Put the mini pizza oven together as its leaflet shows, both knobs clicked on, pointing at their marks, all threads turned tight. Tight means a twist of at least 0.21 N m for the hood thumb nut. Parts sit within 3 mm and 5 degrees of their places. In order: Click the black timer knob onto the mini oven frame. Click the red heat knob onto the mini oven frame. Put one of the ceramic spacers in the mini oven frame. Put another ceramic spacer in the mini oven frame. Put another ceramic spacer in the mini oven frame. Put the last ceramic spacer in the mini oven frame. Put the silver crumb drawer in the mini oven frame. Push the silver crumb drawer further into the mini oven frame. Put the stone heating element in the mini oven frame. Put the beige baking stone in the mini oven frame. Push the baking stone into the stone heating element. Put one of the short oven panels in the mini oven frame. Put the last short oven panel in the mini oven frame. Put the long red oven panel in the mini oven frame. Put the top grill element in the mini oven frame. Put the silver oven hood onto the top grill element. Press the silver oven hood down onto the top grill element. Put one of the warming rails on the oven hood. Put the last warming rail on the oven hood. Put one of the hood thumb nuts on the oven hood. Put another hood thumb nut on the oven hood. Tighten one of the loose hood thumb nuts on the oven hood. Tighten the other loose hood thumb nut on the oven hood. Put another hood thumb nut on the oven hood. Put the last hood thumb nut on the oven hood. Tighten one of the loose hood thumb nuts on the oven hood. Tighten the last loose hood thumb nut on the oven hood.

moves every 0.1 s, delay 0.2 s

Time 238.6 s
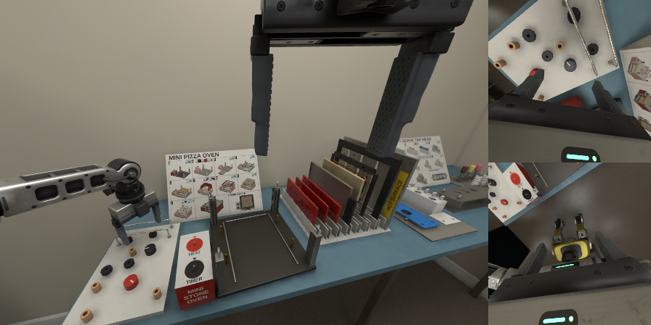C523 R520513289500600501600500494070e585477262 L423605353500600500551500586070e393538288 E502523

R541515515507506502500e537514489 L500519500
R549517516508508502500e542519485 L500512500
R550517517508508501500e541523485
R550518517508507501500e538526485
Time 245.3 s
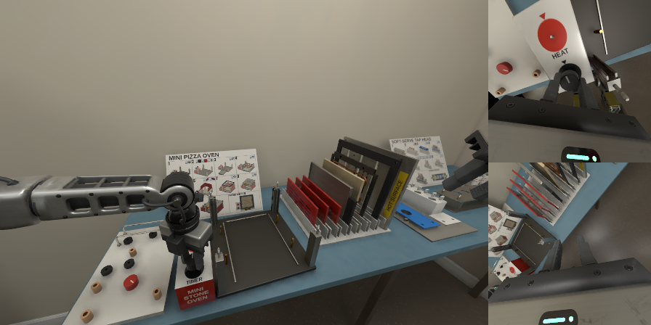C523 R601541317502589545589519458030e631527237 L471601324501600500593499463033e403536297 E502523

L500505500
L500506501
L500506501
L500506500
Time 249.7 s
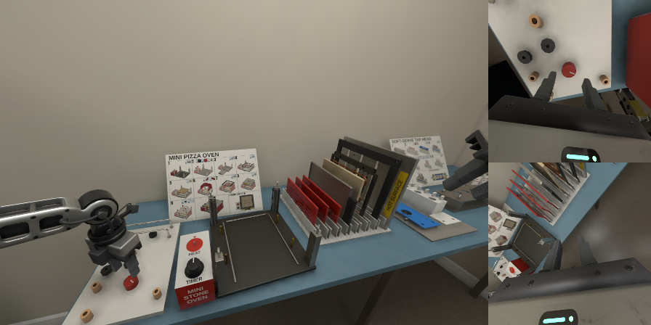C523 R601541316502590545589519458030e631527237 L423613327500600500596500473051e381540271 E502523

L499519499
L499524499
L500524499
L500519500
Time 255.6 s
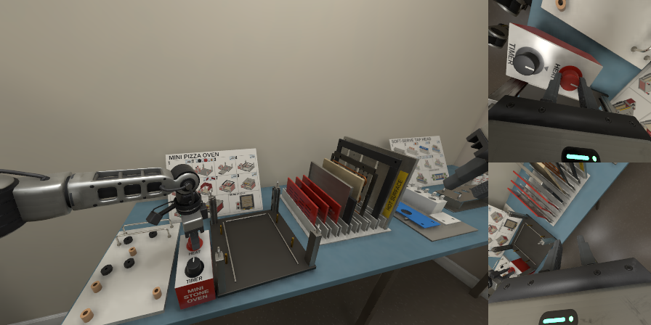C523 R602541317502589545589519458030e631527237 L466604343499600501457499590033e409538301 E502523

hold
hold
L499509499
L499507499
L500506499
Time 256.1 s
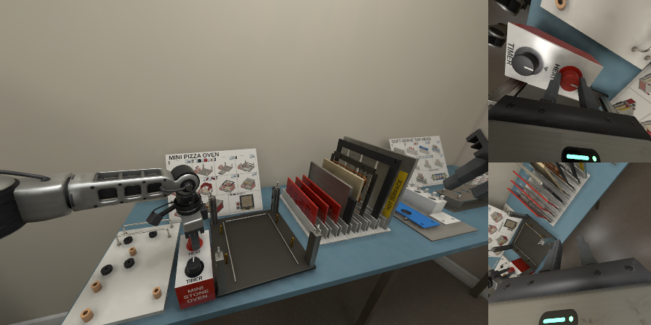C523 R602541317502589545589519458030e631527237 L466605343500600501457499590033e408538301 E502523

L500504499
L500502500
L500501500499500500512
hold
hold
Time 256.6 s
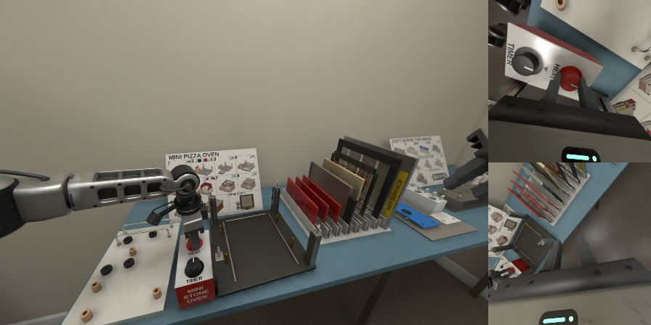C523 R602541317502589545589519458030e631527237 L466604342499600500457499590045e409538300 E502523

hold
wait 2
L500495500
L499488499
L496479498501502499500e493486495
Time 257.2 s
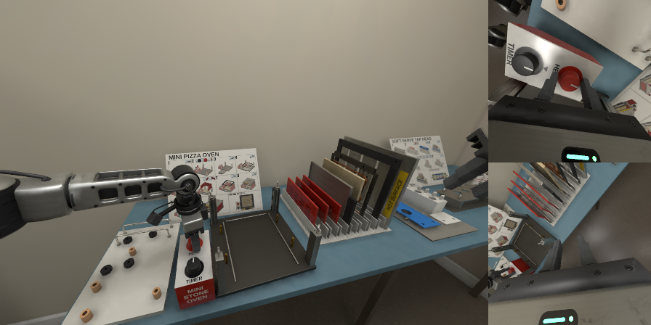C523 R602541317502589545589519458030e631527237 L466604342499600500457500590045e409538300 E502523

L491474496503506499500e487486491
L481473490505512499500e477488483
L472475485507518499500
L464477481509523498500
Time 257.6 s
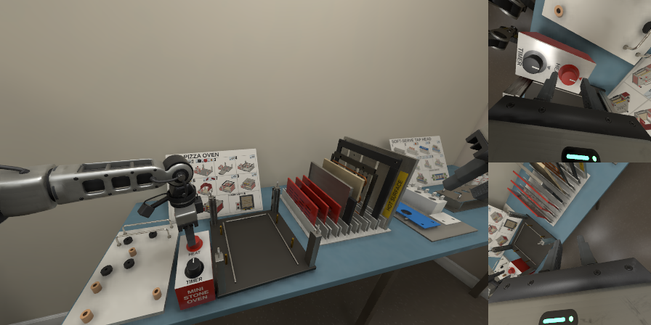C523 R601542317502589545589519458030e631527236 L462595340501600504465496594045e402533296 E502523

L460479479510526498500
L459479478510527498500
L459479478510527498500
L460479479510527498500
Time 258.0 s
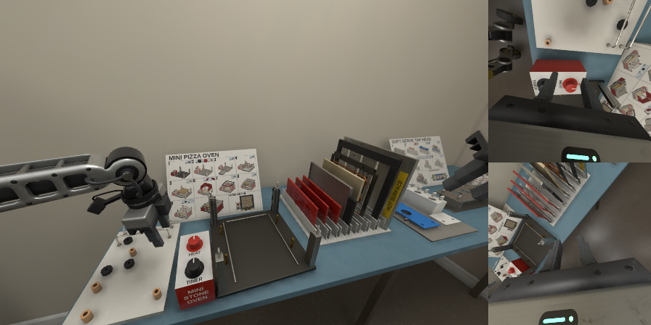C523 R602542317502589545589519458030e631527236 L446585332508598517501482598045e384532277 E502523

L461480478509527498500
L462480478509526498500
L461480478510526498500
L461480478510527498500
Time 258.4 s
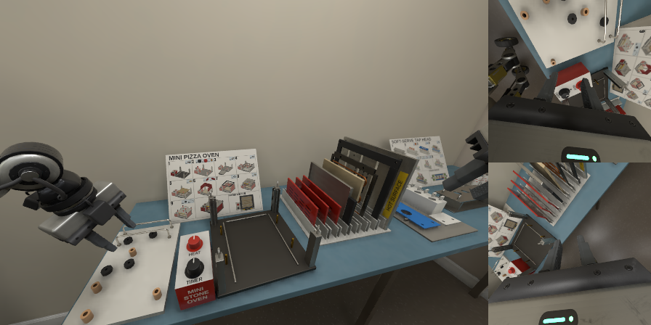C523 R602542317502589545589519458030e631527236 L428576322521594526537467587045e374536251 E502523

L460479477510527498500
L462480478510526498500e502513463
L466482480509524499500e502513473
L475487485506518499500
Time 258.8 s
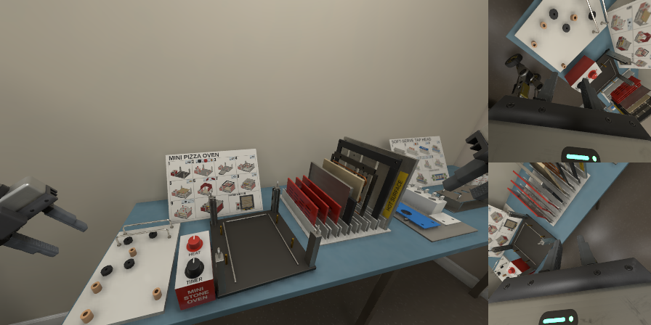C523 R602541317502589545589519458030e631527236 L411567313536588530565453560045e372542230 E502523

L485492491503511500500
L494497497
L498499499500501500500
L500500500
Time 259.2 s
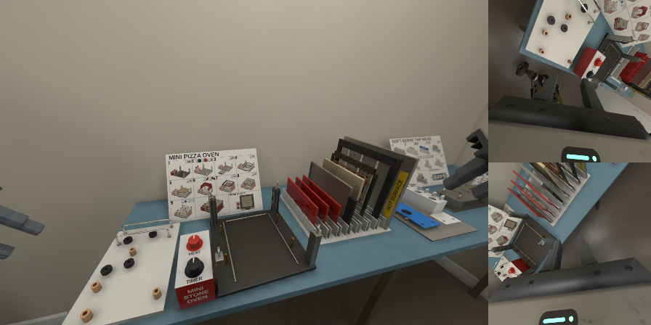C523 R602541317502589545589519458030e631527237 L404562308542586529574449544045e373543226 E502523

hold
hold
B501500494
B502500484
B503500473
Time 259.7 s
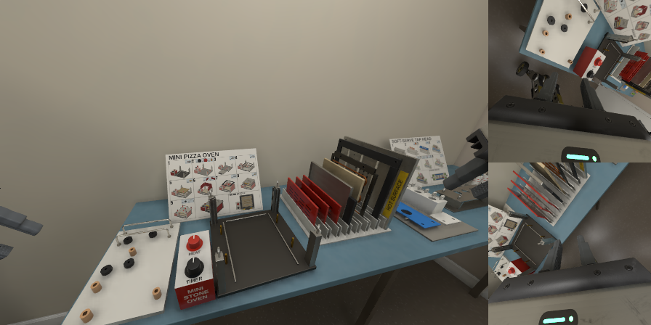C523 R602541317502589545589519458030e631527237 L404562308542586529574449544045e373543226 E502523

R501500500 B505500463
R501500499 L501500501 B506500453
B507500444
B508499436
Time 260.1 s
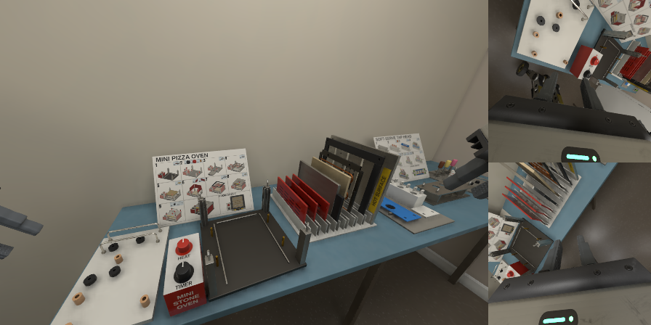C523 R602541316502589545589519458030e631527234 L404562308542586529574449544045e373543229 E502523

B509499430
R501500500 B510499426
B510499423
R500500499500501500500 L500500500 B510499421
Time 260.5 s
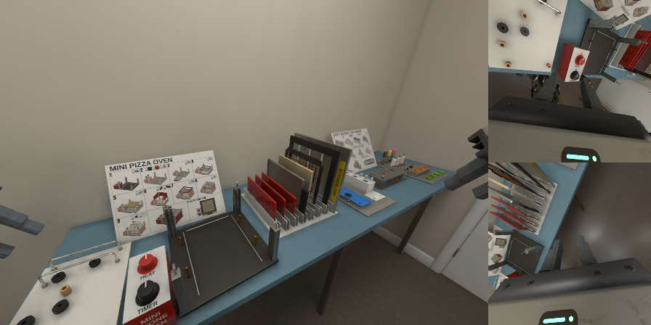C523 R602541316502589545589519458030e632527233 L404562308542586529574449544045e373543231 E502523

B510500420
B509500422
B509499426
R500500500 B509499431
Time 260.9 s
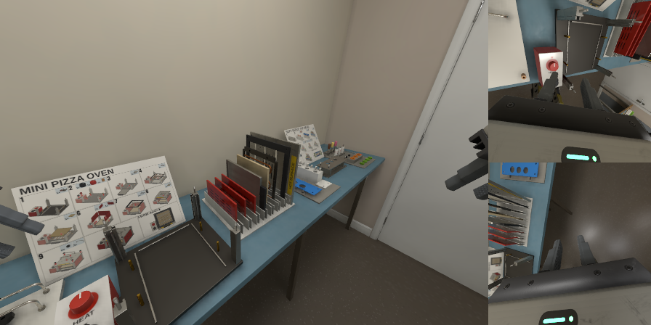C523 R602541316502589545588519457030e631527233 L404562308542586529574449544045e373543231 E502523

B508500437
R500500501 B507500445
B506500454
B505499463
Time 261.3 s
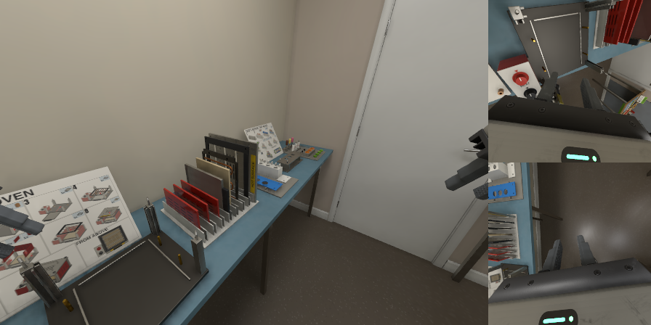C523 R602541316502589545588519457030e631527234 L404562308542586528574449544045e373543229 E502523

R499500501 B503500474
L499500499 B502500485
R498500500 B503500497
L499500499 B511500511
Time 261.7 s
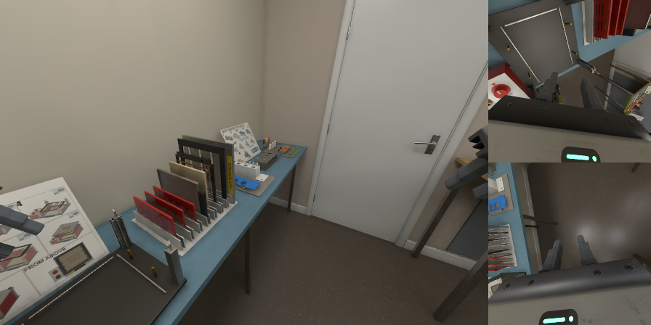C523 R602541316502589545588519457030e631527236 L404562308542586528574449544045e373543227 E502523

B526501525
R500501503499499500500 L499501502 B541501538
R499501505 L499502503 B552502548
B557503554
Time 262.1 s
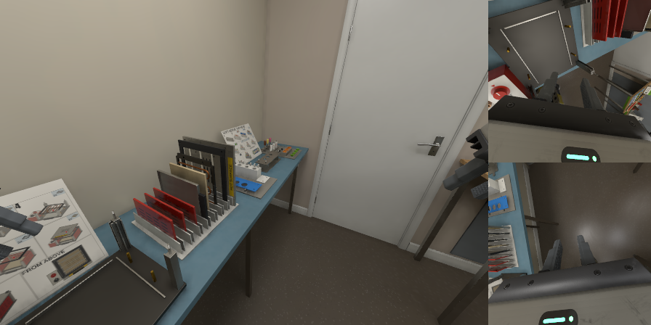C523 R601541317502589546588520458030e631527242 L404562308542586529574449544045e373543227 E502523

B558503554
B554502551
B546502543
B534501532
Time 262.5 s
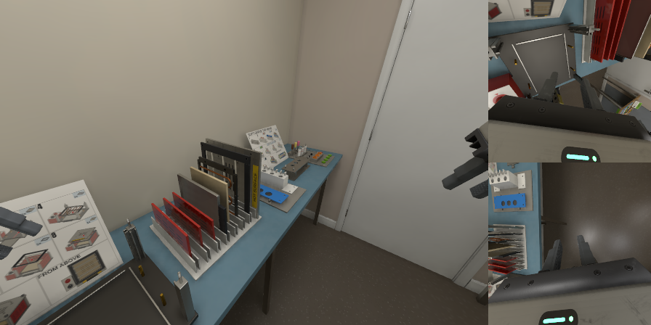C523 R601541317502589545589519458030e631526242 L404562308542586529574449544045e373543226 E502523

B519501519
L500499498 B505500508
R501499496 B499500509
B498500519
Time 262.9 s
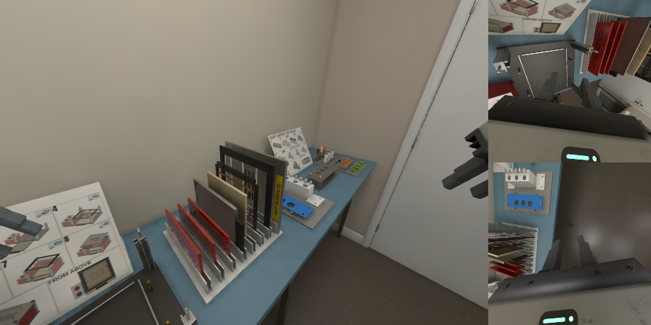C524 R601541317502590544589519458030e631526236 L404562308542586528574449544045e373543225 E502524

R500500501 B499500531
B500500542
R499500500 B500500551
L499500499 B500500560
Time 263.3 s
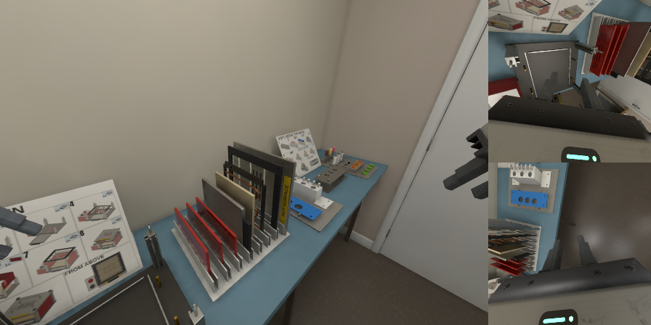C523 R601541317502589545589519458030e631527237 L404562308542586529574449544045e373543226 E502523

R499500501 B500500567
B500500572
B500500576
B500500578
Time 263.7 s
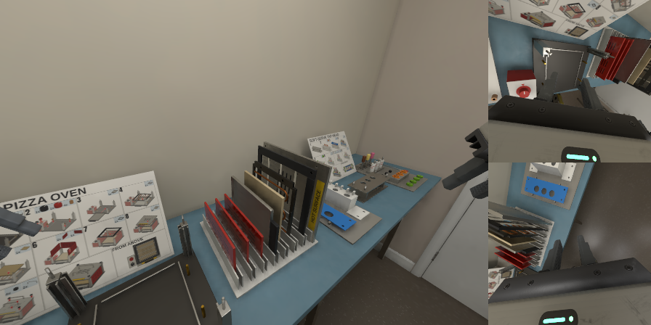C523 R601541317502589545589519458030e630526241 L403562308542586529574449544045e373543222 E502523

B499500579
B499500579
B499500577
B500500572
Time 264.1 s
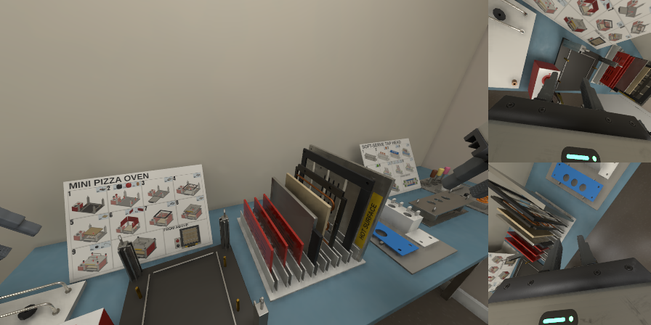C523 R601541317502589545589519458030e631526237 L403562308542586529574449544045e373543226 E502523

B500500566
B499500559
B499500551
B500500542
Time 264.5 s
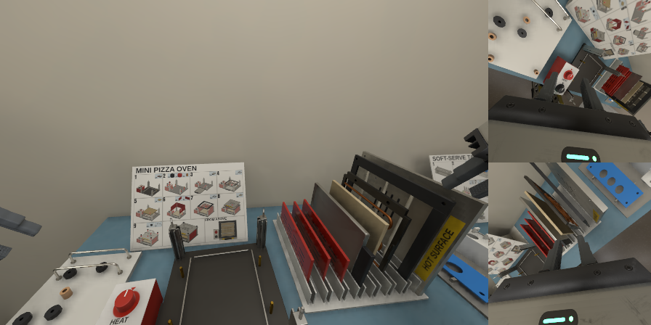C523 R601541317502589545589519458030e631526239 L403562308542586529574449544045e373543223 E502523

B500500532
R501501500 L501500501 B500500521
R501500499 B500500509
R501500498 L501500501
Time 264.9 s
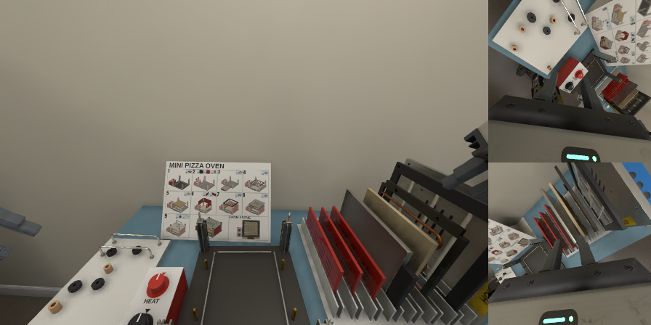C523 R601541317502589545589519458030e631526237 L403562308542586529574449544045e373543225 E502523

L501500501
hold
hold
L498507499499500502491
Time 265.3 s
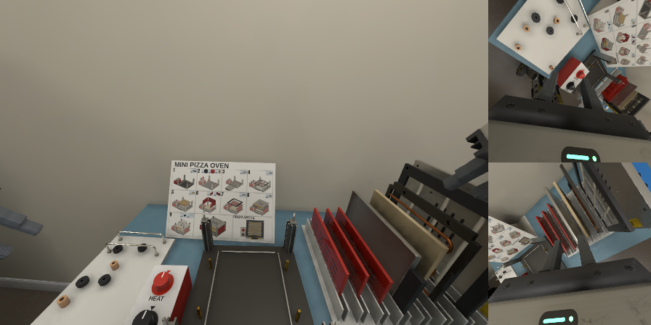C523 R601541316502589545589519458030e631527237 L404562308542586529574449544045e373543226 E502523

L495516497497501504500
L490530493494501508500
L486543490492501512500
L484551489491502515500
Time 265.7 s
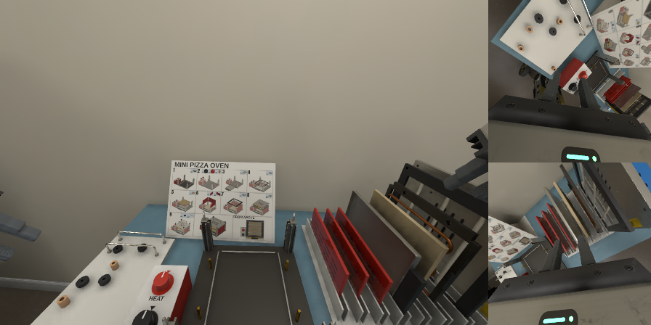C523 R601541316502589545589519458030e631527237 L402567307538589526577454545036e373543225 E502523

L483554489490502516500
L483553489490502515500e500499504
L484551488490502514500
L486546490492501513500
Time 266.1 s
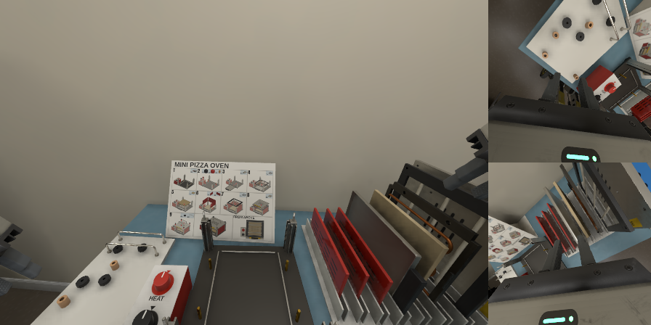C523 R601541316502589545589519458030e631527237 L395589303518598512585478548036e373542225 E502523

L488541492494501511500
L493529496496501506500
L497517498498500503500
L499507499
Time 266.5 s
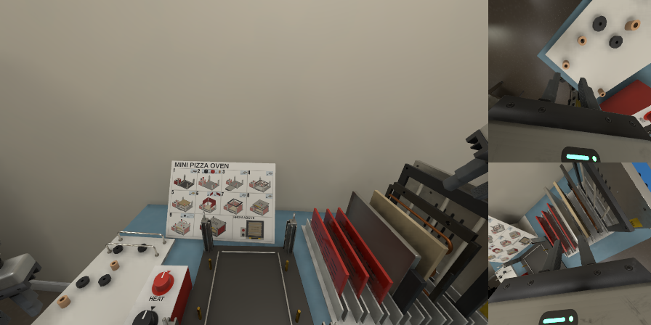C523 R601541316502589545589519458030e631527237 L390609299501600501588498547036e372540229 E502523

hold
hold
L500505500
L500511501
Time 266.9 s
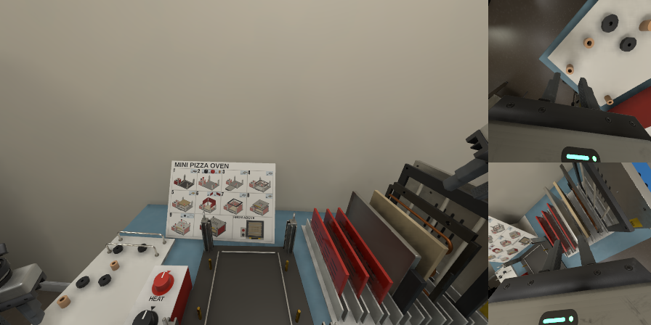C523 R601541316502589545589519458030e631527237 L389611298500600500588500547036e372540230 E502523

L500519501
L501524500
L500523500
L500519500
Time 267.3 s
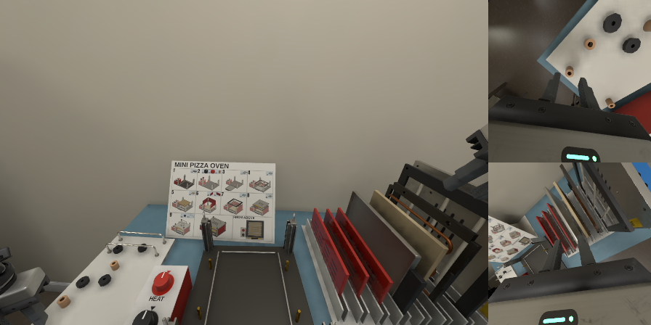C523 R601541316502589545589519458030e631527237 L389618299500600500588500547036e372540233 E502523

L500512500
L500507500
hold
hold
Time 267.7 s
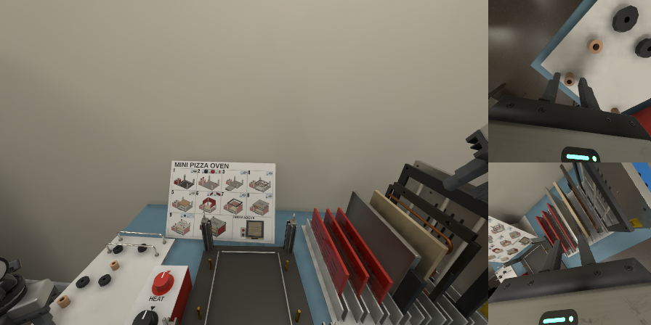C523 R601541316502589545589519458030e631527237 L389625299500600500588500547036e372540235 E502523

L500500500500500500465
hold
hold
hold
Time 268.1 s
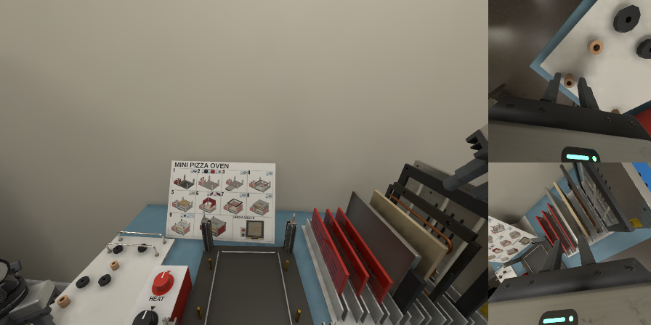C523 R601541316502589545589519458030e631527237 L389625299500600500588500547018e372540235 E502523

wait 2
L500494500
L501487500
L503476500
L508468500e502503490
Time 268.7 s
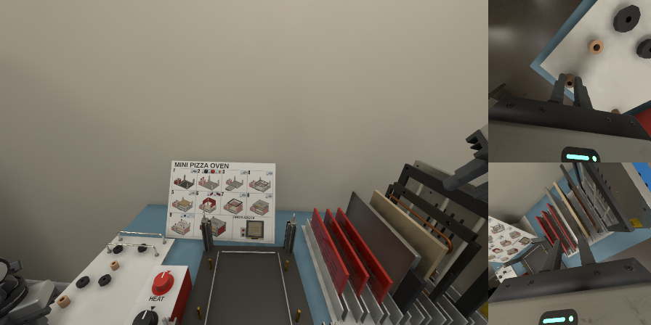C523 R601541316502589545589519458030e631527237 L389623299500600500588500547018e372540234 E502523

L520467502
L532471504
L543475505
L549477505
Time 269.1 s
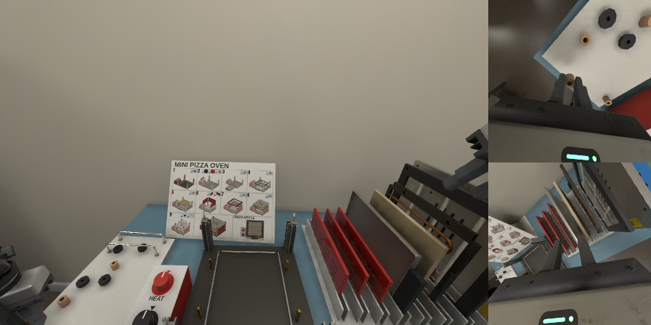C523 R601541316502589545589519458030e631527237 L395610299500600500588500547018e372540233 E502523

L550478505
L549479505
L550481506500500499500
L552485506
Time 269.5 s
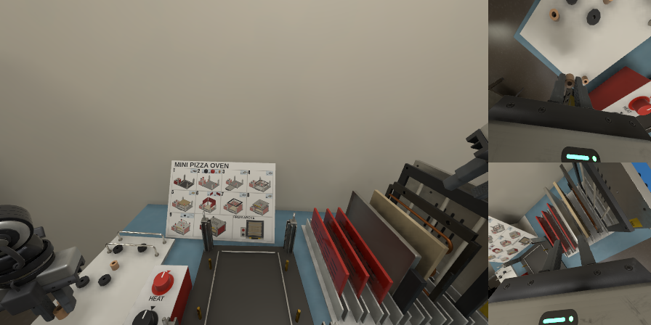C523 R601541316502589545589519458030e631527237 L416600301499600500588501547018e373539246 E502523

L553491506e515492550
L553496505e518491551
L553498506e525493553
L554500505e530493552
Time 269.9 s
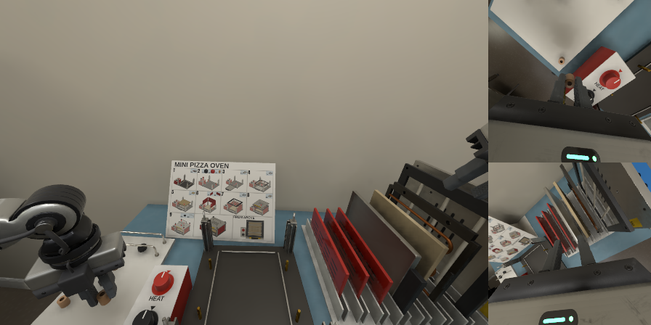C523 R601541316502589545589519458030e631527237 L438595303499600500588501547018e379536267 E502523

L553503506
L551507506
L545517505
L537525504
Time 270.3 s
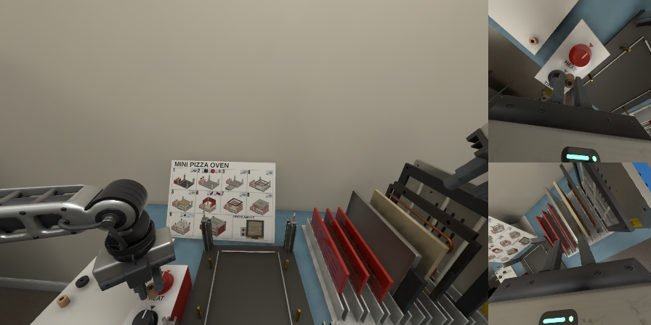C523 R601541316502589545589519458030e631527237 L461595305499600500588501547018e394534289 E502523

L525530502
L516529501
L507521501
L502512501
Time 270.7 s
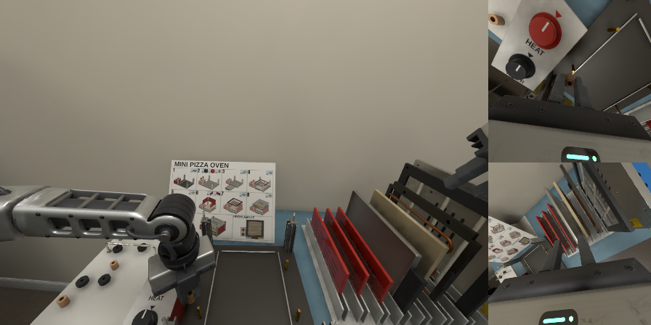C523 R601541316502589545589519458030e631527237 L475606307500600500588501547018e405540298 E502523

hold
L500501500
hold
hold
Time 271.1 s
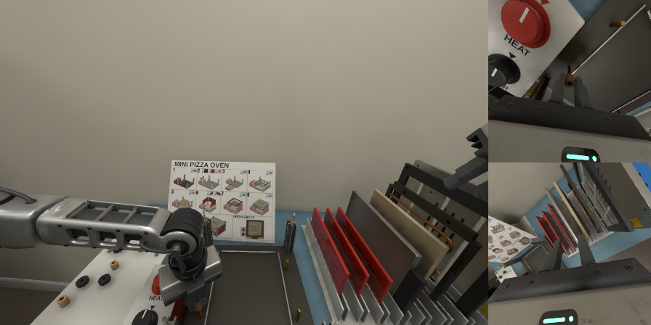C523 R601541316502589545589519458030e631527237 L477610307500600500588500547018e406542299 E502523

L499501500
L498502500
L498504500
L499505500
L500505500
L500505500
